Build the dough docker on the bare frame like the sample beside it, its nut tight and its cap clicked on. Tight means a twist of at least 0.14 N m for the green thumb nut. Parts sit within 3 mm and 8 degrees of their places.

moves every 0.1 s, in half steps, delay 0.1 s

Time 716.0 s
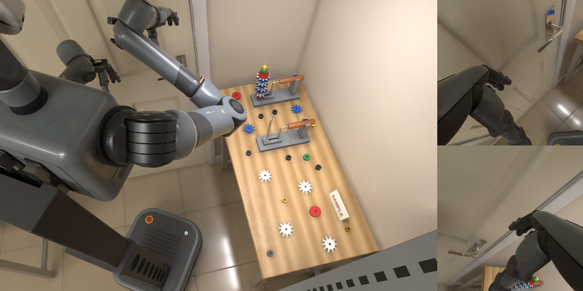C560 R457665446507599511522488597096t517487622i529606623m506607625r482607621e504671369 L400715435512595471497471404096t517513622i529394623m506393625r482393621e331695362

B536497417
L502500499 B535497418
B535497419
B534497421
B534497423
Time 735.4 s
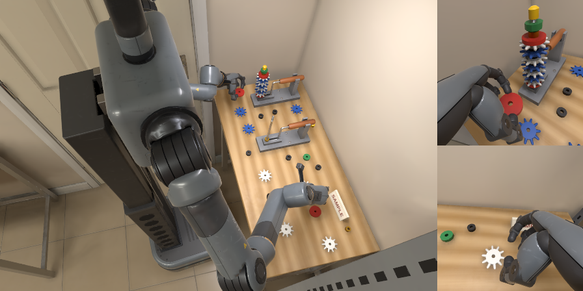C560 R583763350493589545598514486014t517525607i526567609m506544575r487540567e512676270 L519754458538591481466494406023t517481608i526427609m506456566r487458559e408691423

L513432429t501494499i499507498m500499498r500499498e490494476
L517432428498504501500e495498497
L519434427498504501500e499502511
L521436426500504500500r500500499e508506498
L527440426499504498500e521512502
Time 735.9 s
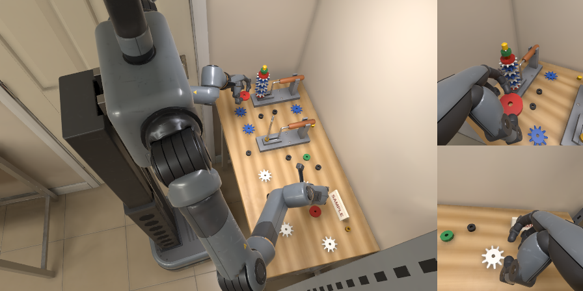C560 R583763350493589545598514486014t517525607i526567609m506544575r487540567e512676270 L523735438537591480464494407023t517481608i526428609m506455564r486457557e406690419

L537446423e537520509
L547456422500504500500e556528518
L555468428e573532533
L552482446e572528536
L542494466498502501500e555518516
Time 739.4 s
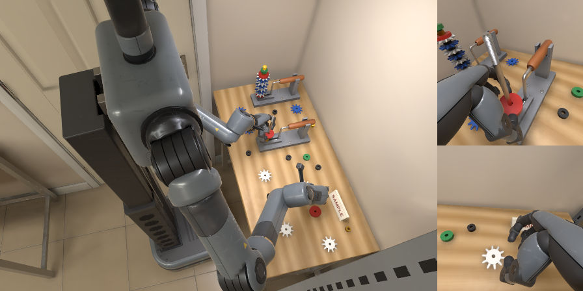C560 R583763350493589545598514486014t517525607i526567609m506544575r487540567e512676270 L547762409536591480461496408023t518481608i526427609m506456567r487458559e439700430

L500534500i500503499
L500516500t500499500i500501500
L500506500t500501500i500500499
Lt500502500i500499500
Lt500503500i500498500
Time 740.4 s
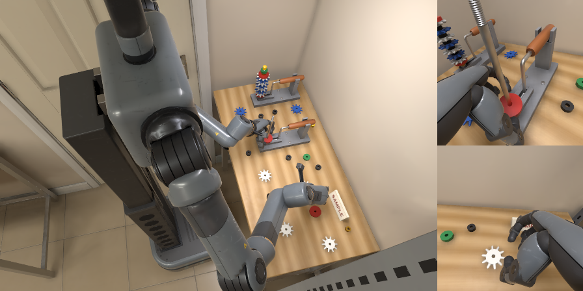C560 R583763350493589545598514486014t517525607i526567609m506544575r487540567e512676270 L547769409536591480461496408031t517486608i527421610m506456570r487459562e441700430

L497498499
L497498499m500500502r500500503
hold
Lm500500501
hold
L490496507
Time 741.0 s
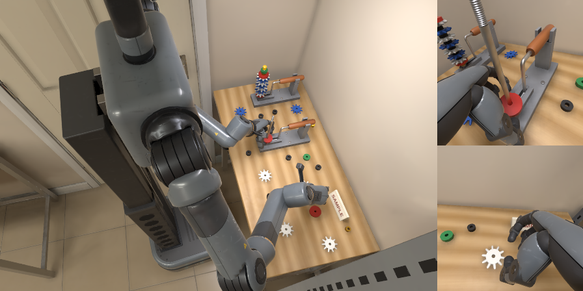C560 R583763350493589545598514486014t517525607i526567609m506544575r487540567e512676270 L547769409536591480461496408032t517487609i527421610m506456574r487460567e441700430

L472486517
L453474511500504500500t500502503i500498503
L439462486500510500500
L439458452498514501500i500499502
L453462425498516501500e467492496
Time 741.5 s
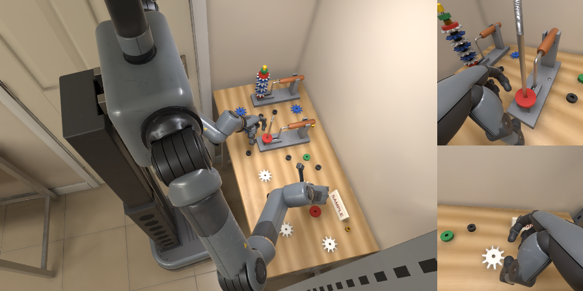C560 R583763351493589545598514486014t517525607i526567609m506544575r487540567e512676270 L536762408535591478456495410035t517488611i527419613m506456575r487460567e430698433

L477476409500518500500e495500485
L505498402498520501500e521510472
L527520406498520501500e544516465
L542540415498518501500e561514466
L545550436498516501500
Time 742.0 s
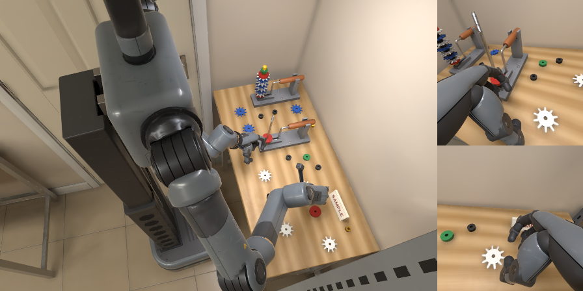C560 R583763350493589545598514486014t517525607i526567609m506544575r487540567e512676270 L533760386531591472443494418035t517488612i527419613m506456575r487460567e431699428

L535552458498514501500
L521540479498510501500
L508520493
hold
hold
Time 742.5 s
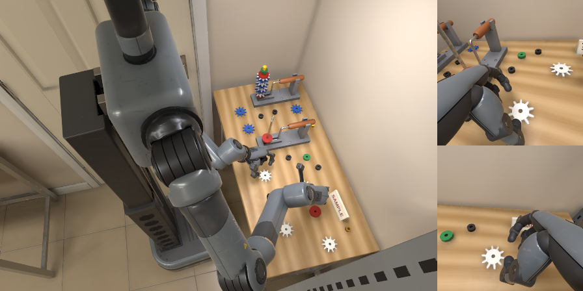C560 R583763350493589545598514486014t517525607i526567609m506544575r487540567e512676270 L541771375527591468435493425035t517488612i527419613m506456575r487460567e443701423

hold
L508524491
L516546484
L513546488
L505534496
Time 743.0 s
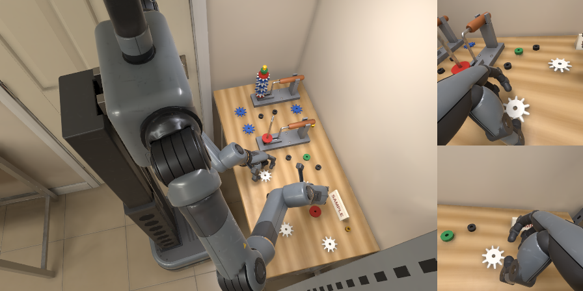C560 R583763350493589545598514486014t517525607i526567609m506544575r487540567e512676270 L543777372528591468435493425035t517488612i527419613m506456575r487460567e446701420

L502526499
L500518500t500497496i500503496
L499510498t500495496i500505496
Lt500495497i500505497
Lt499495499i499505499
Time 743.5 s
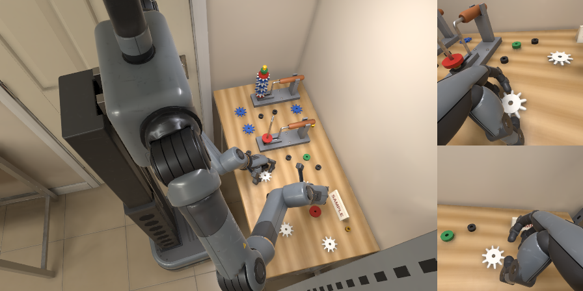C560 R582763350494589545598514486014t517525607i526567609m506544575r487540567e512676270 L543782372528591468435493425030t518485608i527422609m506456575r487460567e449701418

Lt500499500i500502500
L501498502t500496500i499505499m500500498r500500498
L501492502t501495500i500506499m500500497r500500497
L500486500
L498484501m500500497r500500497
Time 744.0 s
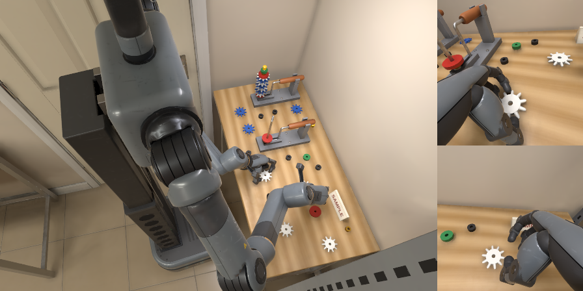C560 R583763350493589545598514486014t517525607i526567609m506544575r487540567e512676270 L543781372528591468435493425030t517485609i527422609m506456573r487459565e449701418

L498490501m500500497r500500497
Lt501494499m500500497r500500497
Lm500500497r500500497
hold
L501496502t501493499i499507498m500500497r500499497
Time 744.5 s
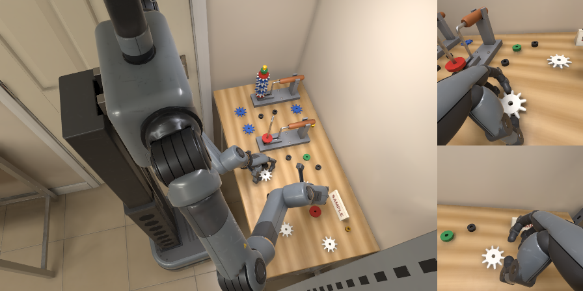C560 R583763350493589545598514486014t517525607i526567609m506544575r487540567e512676270 L543779372527591468435493425030t517485609i527422609m506456568r487459560e448701419

L498478507500496500500t501491498i499508497m500500497e491502511
L493458517500492500500i499509497m500500497r500499498e478502515
L483438533500484500500r500499498e459498515
L476426550500476500500t502491498m500499498
L472422557500472500500
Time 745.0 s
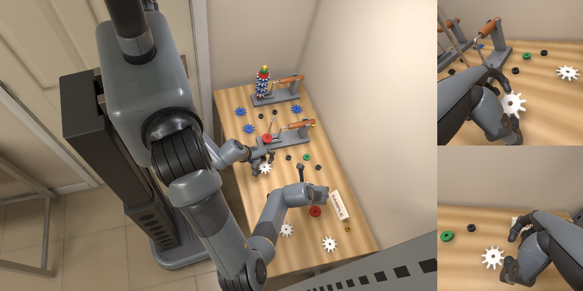C560 R583763350493589545598514486014t517525607i526567609m506544575r487540567e512676270 L541768377530591470442493419029t516485609i527422609m506456564r487458557e443701421

L471424562500472500500e457494522
L472424563500472500500e468494533
L474426563502472499500
L474426565502478499500e456492501
L474424565500486500500
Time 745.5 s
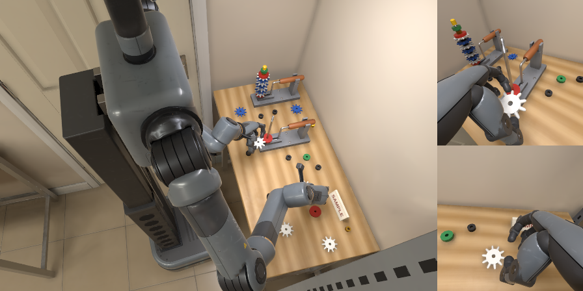C560 R583763351493589545598514486014t517525607i526567609m506544575r487540567e512676270 L534748395537590479464493407030t517485609i527422609m506455563r486458556e431699427

L477424566
L484424564502498499500
L502424560
L522428550e519502515
L539454523e541510504
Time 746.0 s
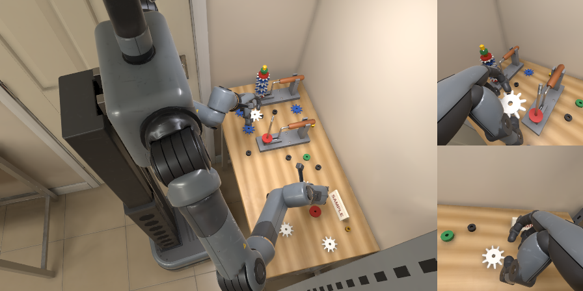C560 R582763351494589545598514486014t517525607i526567609m506544575r487540567e512676270 L531727412538590480468493406030t517485609i527422609m506455563r486458556e422697431

L544482499e548514491
L529496491e531510490
Le511502496
hold
hold
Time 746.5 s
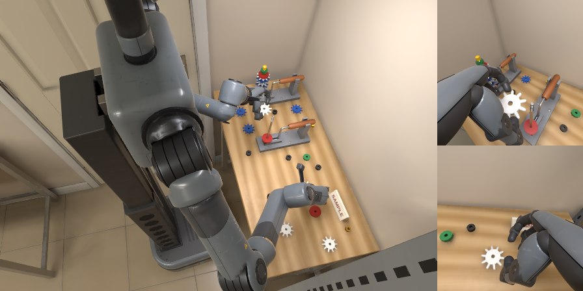C560 R583763350493589545598514486014t517525607i526567609m506544575r487540567e512676270 L538723412538591481468493406030t517485609i527422609m506455563r486458556e430699430

hold
hold
L502502499t503491498
hold
hold
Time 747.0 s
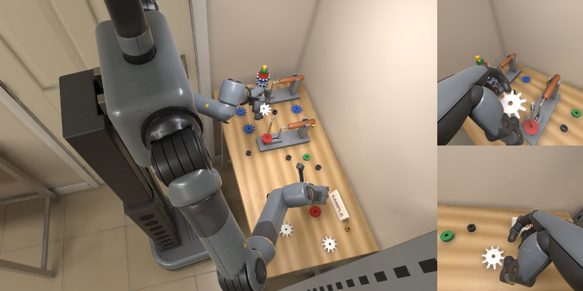C560 R583763350493589545598514486014t517525607i526567609m506544575r487540567e512676270 L538723413538591481468493406030t517485609i527422609m506455563r486458556e430699430

hold
L534506481501500504500t502490498e547510489
L564510465504500505500e591514496
L552508473e571508505
L520508490501500502500e526500504
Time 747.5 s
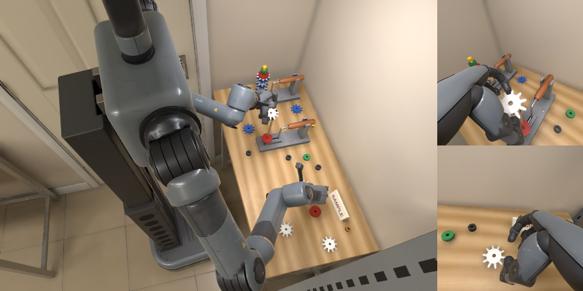C560 R582763351494589545598514486014t517525607i526567609m506544575r487540567e512676270 L546724408536592482468494406030t518485609i527422609m506455563r486458556e440700429

L499506498
L494504502
L495506504
L499508503
L502512499
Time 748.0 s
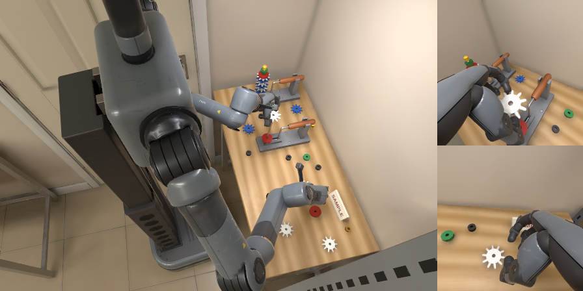C560 R582762351494589545598514486014t517525607i526567609m506544575r487540567e512676270 L546726408535592482468494405030t518485609i527422609m506455563r486458556e443700430

L504518499
L500534500
L497550503
L499570503
L501582502e499498509
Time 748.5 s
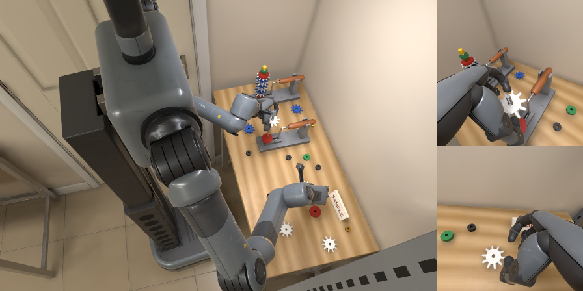C560 R583763350494589545598514486014t517525607i526567609m506544575r487540567e512676270 L547736408535592482468494405030t518485609i527422609m506455563r486458556e441700431

L501588502e501498510
L499588504e504500505
L499588503e508502499
L499582503e511502496
L498558501500500500500e511500496
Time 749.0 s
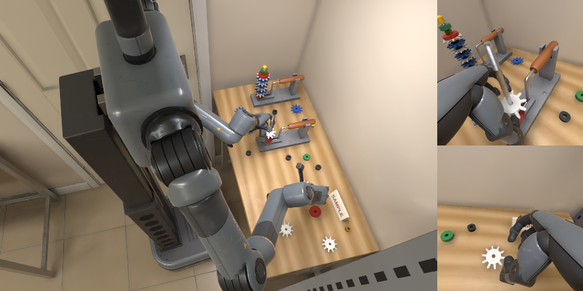C560 R583763351493589545598514486014t517525607i526567609m506544575r487540567e512676270 L547760409535592482468494405030t518485609i527422609m506455563r486458556e442700432

L498532501t501492498i499507498
L500516500t501497500i500503500
L500508500t500501501i500500501
Lt500502502i500498502
Lt500502502i500497503
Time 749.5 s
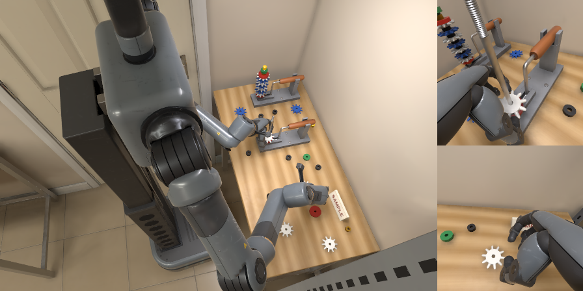C560 R583763350493589545598514486014t517525607i526567609m506544575r487540567e512676270 L547767409535592482468494405030t518485609i527422610m506455563r486458556e443700431

Lt500503503i500497504m500501504r500501503
Li500498503m500500506r500501505
Lt500502502m500500506r500500506
Lm500500506r500501506
Lm500500505r500501505
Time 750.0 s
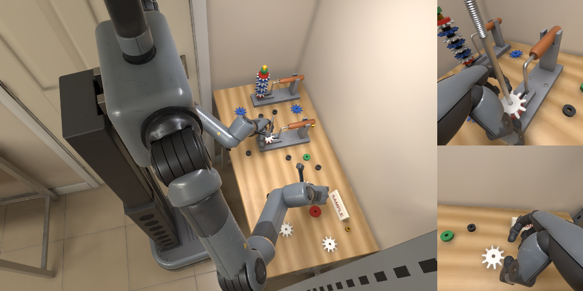C560 R583763350493589545598514486014t517525607i526567609m506544575r487540567e512676270 L547767409535592482468494405036t518489613i527418614m506455569r487459561e443700431

L498498501m500501504r500501504
hold
Lm500500502
L500500500m500500501
hold
L490490503
L475476512
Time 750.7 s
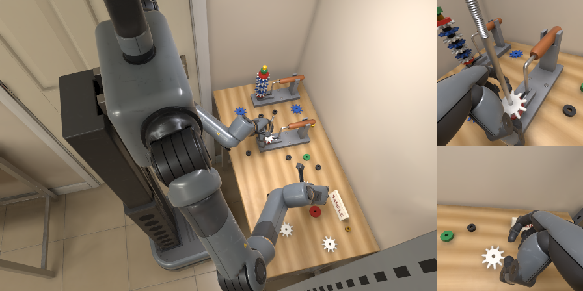C560 R583763350493589545598514486014t517525607i526567609m506544575r487540567e512676270 L546767409535592482468494405036t517489613i527418614m506456575r487460567e443700431

L450470516t500495494i500505494
L425476507496504499500t500489494i499511494
L415496483494506500500t500499500i500501500e428484518
L424520451494506500500t500495498i500504498m500500498r500500498e450488501
L450538442494506500500t500496499i500504499m500500499r500500501e477496488
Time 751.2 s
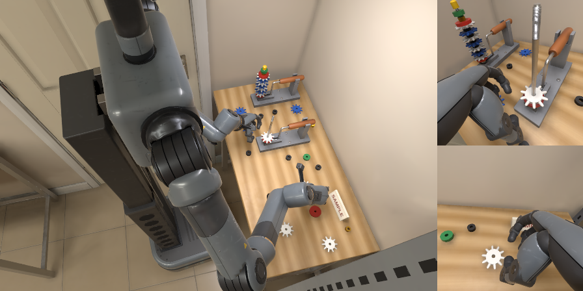C560 R583763351493589545598514486014t517525607i526567609m506544575r487540567e512676270 L531761409535591479466492406025t518482609i526426610m506456575r487460567e428697436

L480552456494504500500t500503504i500502497r500501500e502502485
R502502499 L499546477496502501500t500497499i499508498m500500498r500500498
L501522491498502501500i500502500m500500501r500500501
Li500502500m500500501r500499500
Lt500500499i500498501m500500502r500500502
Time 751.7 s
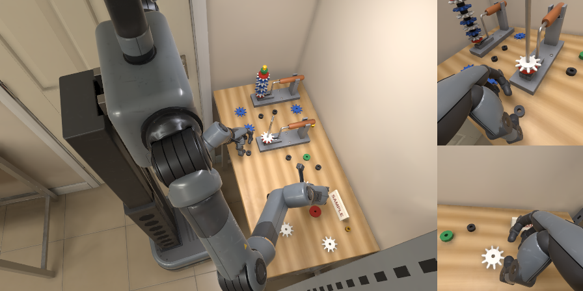C560 R583763350493589545598514486014t517525607i526567609m506544575r487540567e511676270 L525771400534591475463488408019t518479609i526432608m506456573r487460565e427697433

Lt500499500
L505514496
L516538491t500499500
L516546491
L509540495
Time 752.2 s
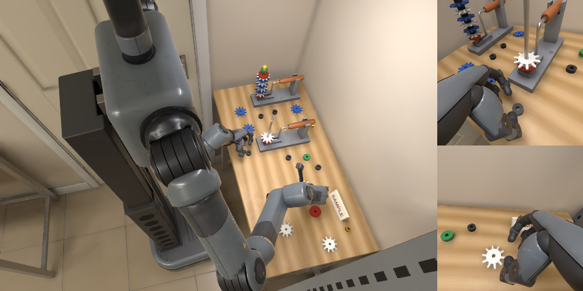C560 R582763350494589545598514486014t517525607i526567609m506544575r487540567e511676270 L526775399534591474463488408018t518477608i526430609m506456575r487460567e429698432

L502528499
L498516501
L498508501t500495500i500505500
hold
Li500505500
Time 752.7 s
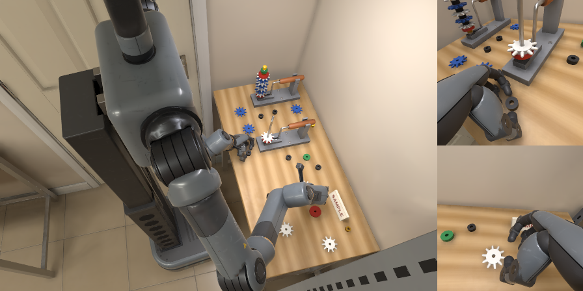C560 R582763351494589545598514486014t517525607i526567609m506544575r487540567e511676270 L527782398534591474463488408016t518476608i526431609m506456575r487460567e433699430

L500502500i500505500
Li500505500
Li500502500
Lt500500499r500500499
L500494500t500497498i500502498m500500497r500500497
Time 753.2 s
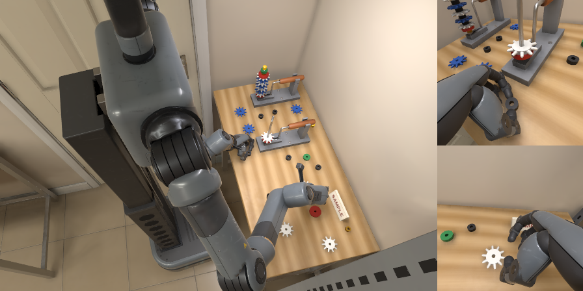C560 R583763350493589545598514486014t517525607i526567609m506544575r487540567e511676270 L527782398534590474463488408010t518473608i525438609m506456575r487460567e433699430

L500480500t500495498i500504498
L504462499t500498499i500502499m500500497r500500497e492498509
L510446497t500499500i500502500m500500497r500500497e492498509
L518430498m500500497r500500497e494500502
L525416500500498500500i500503499m500500497r500500497e496500499
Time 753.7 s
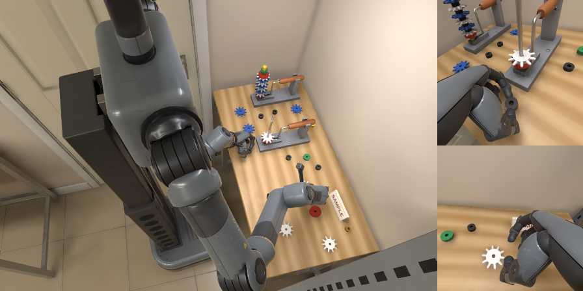C560 R583763350493589545598514486014t517525607i526567609m506544575r487540567e512676270 L528776398534591474463488408008t517472607i525438608m506456572r487460564e431699431

L525410505t501498500i500504499m500500497r500499498e498500501
L521410512500498500500t501497499e499498503
L515412520i500504498m500500498r500499499e497498505
L511412528500498500500r500499498e496498508
L506412534i500503498r500499499e497498509
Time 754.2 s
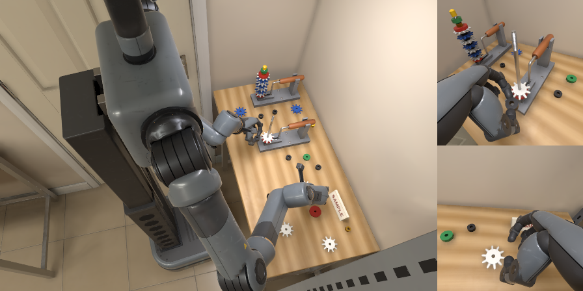C560 R583763350493589545598514486014t517525607i526567609m506544575r487540567e512676270 L534751400534590474464488408008t517472607i525438609m506456567r487459560e429698432

L506412538502498499500t501498500i500503499e497498511
L508416539502498499500t501497499e505498509
L515418539500496500500i500504498e515502508
L525438528t500497499i500504498r500500499
L535466506t500498499r500501500
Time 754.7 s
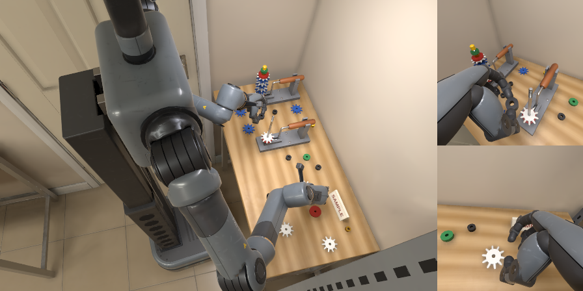C560 R583763350494589545598514486014t517525607i526567609m506544575r487540567e512676270 L536727411535590475466488407008t518472607i525438609m506456566r487458559e430698435

L531488492i500503499r500500501
L517498493m500500501r500500501
Lr500500501
hold
hold
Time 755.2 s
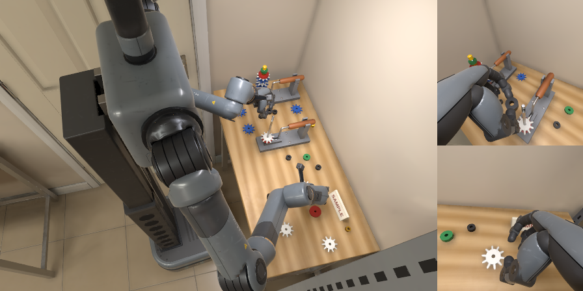C560 R583763350493589545598514486014t517525607i526567609m506544575r487540567e512676270 L542723411534591476466488407008t517471607i525438609m506456567r487458559e437700433

hold
L518508490506500498500
L533514483510500497500
L523514486508500498500
L509512495
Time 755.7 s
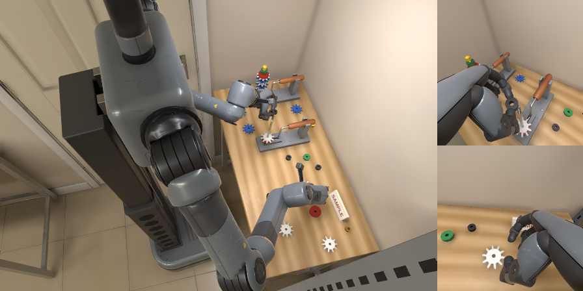C560 R583763351494589545598514486014t517525607i526567609m506544575r487540567e512676270 L545724409536591479466492406008t517471607i525438609m506456567r487458560e440700432

L500510500
L497508503
L496512501
L500518500
L500532500
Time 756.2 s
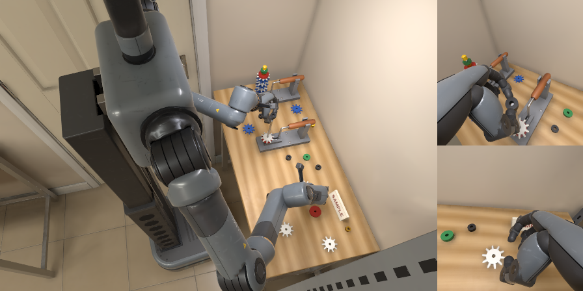C560 R582763351494589545598514486014t517525607i526567609m506544575r487540567e512676270 L546727409536591480466493406008t517471607i525438609m506456567r487458560e440700432

L501548502e495498510
L499566503e495498512
L499578503e496498508
L499582503
L499582503t501498500i500504498
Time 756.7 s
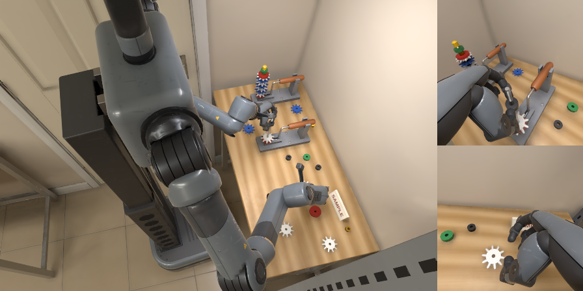C560 R583763350493589545598514486014t517525607i526567609m506544575r487540567e512676270 L546742409536591480466493406008t517471607i525438609m506456567r487458560e439700433

L500582500t501497499i499505497m500500499r500500499
L501578502m500499498r500499498
L499556503t501496499i499506497e509500503
L498532501i500505498m500500499
L498516501t500499500i500502500m500501501r500501501
